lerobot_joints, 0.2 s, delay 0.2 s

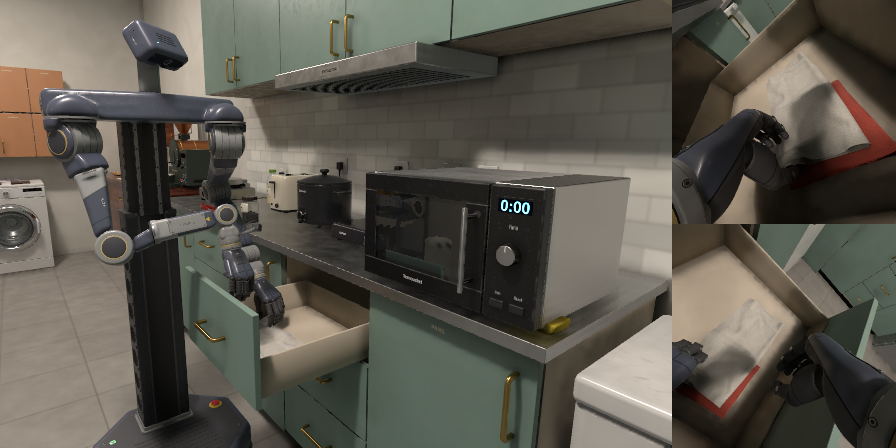R joints -35 25 -45 81 0 -93 72, 266 156 818, -31 -3 -95, 94 10 -32, 16, tips 15 31 124, 21 62 125, 4 62 125, -13 63 122, -28 64 109. L joints -13 -49 14 88 13 -2 3, 173 286 664, 2 1 -100, -99 -13 -3, 45, tips 15 -16 124, 21 -77 126, 4 -77 126, -13 -77 122, -28 -78 110. Torso joints 645. Camera 1411 -347 1271, -78 59 -19, 60 80 0
{"right_j1.pos": -35.0, "right_j2.pos": 25.0, "right_j3.pos": -45.5, "right_j4.pos": 80.9, "right_j5.pos": -0.1, "right_j6.pos": -92.9, "right_j7.pos": 72.5, "right_grip.pos": 16, "right_thumb_x.pos": 15.0, "right_thumb_y.pos": 31.3, "right_thumb_z.pos": 124.0, "right_index_x.pos": 20.7, "right_index_y.pos": 62.1, "right_index_z.pos": 125.5, "right_middle_x.pos": 4.0, "right_middle_y.pos": 62.3, "right_middle_z.pos": 125.3, "right_ring_x.pos": -12.7, "right_ring_y.pos": 62.8, "right_ring_z.pos": 121.8, "right_little_x.pos": -27.6, "right_little_y.pos": 64.1, "right_little_z.pos": 108.8, "left_j1.pos": -13.3, "left_j2.pos": -49.5, "left_j3.pos": 13.5, "left_j4.pos": 88.0, "left_j5.pos": 12.7, "left_j6.pos": -1.9, "left_j7.pos": 3.0, "left_grip.pos": 47, "left_thumb_x.pos": 14.9, "left_thumb_y.pos": -16.5, "left_thumb_z.pos": 124.4, "left_index_x.pos": 21.0, "left_index_y.pos": -77.1, "left_index_z.pos": 125.5, "left_middle_x.pos": 3.8, "left_middle_y.pos": -76.7, "left_middle_z.pos": 125.7, "left_ring_x.pos": -12.7, "left_ring_y.pos": -76.6, "left_ring_z.pos": 122.0, "left_little_x.pos": -27.8, "left_little_y.pos": -77.8, "left_little_z.pos": 109.8, "t1.pos": 644.8}

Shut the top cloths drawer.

{"right_j1.pos": -35.0, "right_j2.pos": 25.0, "right_j3.pos": -45.5, "right_j4.pos": 80.9, "right_j5.pos": -0.1, "right_j6.pos": -92.9, "right_j7.pos": 72.5, "right_grip.pos": 16, "right_thumb_x.pos": 15.2, "right_thumb_y.pos": 30.9, "right_thumb_z.pos": 124.0, "right_index_x.pos": 20.7, "right_index_y.pos": 62.6, "right_index_z.pos": 125.5, "right_middle_x.pos": 4.0, "right_middle_y.pos": 62.4, "right_middle_z.pos": 125.5, "right_ring_x.pos": -12.8, "right_ring_y.pos": 62.8, "right_ring_z.pos": 121.7, "right_little_x.pos": -28.1, "right_little_y.pos": 63.3, "right_little_z.pos": 109.2, "left_j1.pos": -13.1, "left_j2.pos": -50.7, "left_j3.pos": 13.4, "left_j4.pos": 89.8, "left_j5.pos": 12.7, "left_j6.pos": -4.4, "left_j7.pos": 3.1, "left_grip.pos": 47, "left_thumb_x.pos": 14.8, "left_thumb_y.pos": -17.1, "left_thumb_z.pos": 124.5, "left_index_x.pos": 20.9, "left_index_y.pos": -77.2, "left_index_z.pos": 125.6, "left_middle_x.pos": 3.7, "left_middle_y.pos": -77.3, "left_middle_z.pos": 125.6, "left_ring_x.pos": -12.5, "left_ring_y.pos": -76.8, "left_ring_z.pos": 122.3, "left_little_x.pos": -27.2, "left_little_y.pos": -79.1, "left_little_z.pos": 109.5, "t1.pos": 644.8}
